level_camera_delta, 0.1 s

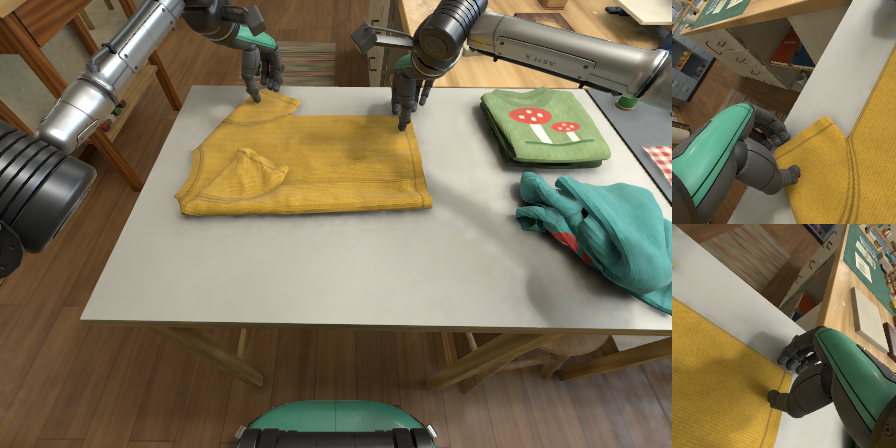R 121 365 493, 0 100 -4, 0 4 100, 36, tips 15 21 125, 21 72 125, 4 72 125, -13 73 122, -27 74 109. L -141 362 569, -3 100 -4, -53 -5 -85, 36, tips 15 -22 124, 21 -72 125, 4 -73 125, -13 -73 122, -28 -75 109. Base. Head 0 46. Camera 1240, 0 83 56, 100 0 0

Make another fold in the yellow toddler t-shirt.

R500503500499500500499t500500500i500500500m500500500r500500500l500500500 L500502500500500500501t500501500i500500500m500500500r500500500l500500500 B500500500
